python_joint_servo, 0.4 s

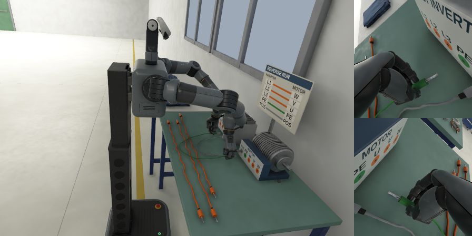R joints 84 34 -108 74 -93 76 -30, 524 -105 53, -1 22 -98, -3 -98 -22, 8, tips 16 34 123, 25 60 125, 6 58 124, -14 42 56. L joints 76 48 -100 83 -102 79 -27, 510 180 52, 3 -21 -98, 13 -97 21, 8, tips 16 -33 124, 25 -59 125, 6 -57 124, -14 -42 57. Torso joints 786. Base. Camera 27 -1107 784, 15 89 -43, 99 -12 9
right.servo_j([1.468, 0.595, -1.886, 1.299, -1.622, 1.335, -0.522])
right.gripper.move(0.008)
right.move_thumb(0.016, 0.034, 0.123)
right.move_index(0.025, 0.060, 0.125)
right.move_middle(0.006, 0.058, 0.124)
right.move_ring(-0.014, 0.042, 0.056)
left.servo_j([1.334, 0.831, -1.753, 1.451, -1.775, 1.386, -0.468])
left.gripper.move(0.008)
left.move_thumb(0.016, -0.033, 0.124)
left.move_index(0.025, -0.059, 0.125)
left.move_middle(0.006, -0.057, 0.124)
left.move_ring(-0.014, -0.042, 0.057)
torso.move(0.786)
base.move(0.000, 0.000, 0.000)

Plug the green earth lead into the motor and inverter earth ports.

right.servo_j([1.462, 0.568, -1.877, 1.226, -1.617, 1.335, -0.563])
right.gripper.move(0.000)
right.move_thumb(0.019, 0.055, 0.115)
right.move_index(0.024, 0.048, 0.120)
right.move_middle(0.006, 0.048, 0.119)
right.move_ring(-0.013, 0.042, 0.056)
left.servo_j([1.335, 0.803, -1.743, 1.383, -1.764, 1.389, -0.510])
left.gripper.move(0.000)
left.move_thumb(0.019, -0.059, 0.114)
left.move_index(0.024, -0.047, 0.120)
left.move_middle(0.006, -0.046, 0.119)
left.move_ring(-0.013, -0.042, 0.057)
